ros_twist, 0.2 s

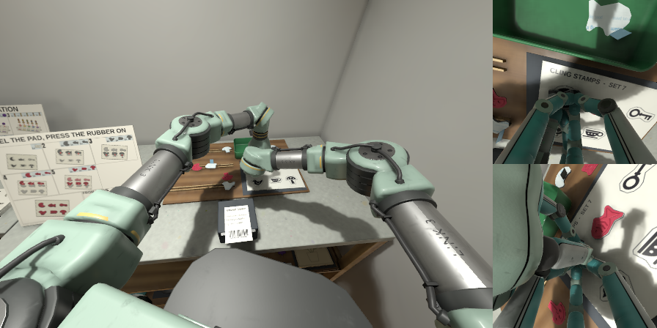R 619 141 41, 65 16 -75, -68 -32 -66, 0, tips 0 -7 146, 6 4 146, -3 5 146. L 654 129 33, 1 0 -100, 91 -41 1, 0, tips 0 5 146, 5 -3 146, -5 -3 147. Base. Camera 105 24 539, 71 21 -67, 28 -96 0

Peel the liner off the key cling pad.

right_twist: {linear: {x: 0.002, y: -0.001, z: 0.004}, angular: {x: 0.00, y: 0.00, z: 0.00}}
right_gripper: {position: 0.032}
right_thumb: {thumb_x: 0.000, thumb_y: 0.000, thumb_z: 0.000}
right_index: {index_x: 0.000, index_y: 0.000, index_z: 0.000}
right_middle: {middle_x: 0.000, middle_y: 0.000, middle_z: 0.000}
left_twist: {linear: {x: 0.000, y: 0.000, z: 0.000}, angular: {x: 0.00, y: 0.00, z: 0.00}}
left_gripper: {position: 0.033}
left_thumb: {thumb_x: 0.000, thumb_y: 0.000, thumb_z: 0.000}
left_index: {index_x: 0.000, index_y: 0.000, index_z: 0.000}
left_middle: {middle_x: 0.000, middle_y: 0.000, middle_z: 0.000}
cmd_vel: {linear: {x: 0.000, y: 0.000}, angular: {z: 0.00}}
